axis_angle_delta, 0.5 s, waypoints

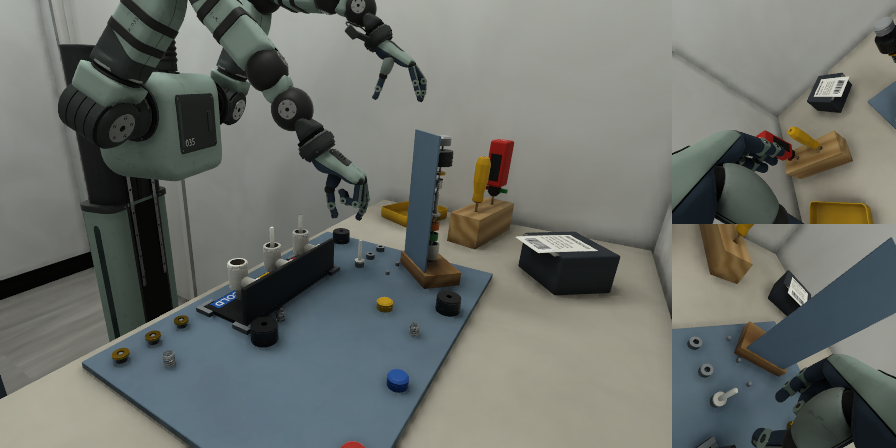R 531 -161 126, -1 0 -100, 100 6 -1, 18, tips 12 18 105, 13 61 105, 5 36 62, -8 34 55. L 571 115 319, 0 0 -100, -100 0 0, 81, tips 13 10 103, 18 -89 104, 3 -89 105, -11 -90 102. Base. Camera 691 -817 352, -25 91 -34, 96 27 2

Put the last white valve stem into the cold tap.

right position: 2.1 2.9 -4.2; rotation: 0.53 -0.03 0.85 0.8; thumb: 0.0 -0.1 0.0; index: 0.0 0.0 0.0; middle: 0.0 0.0 0.0; ring: 0.0 0.0 0.0
left position: 0.0 0.0 0.0
base: 0.0 0.0 0.0
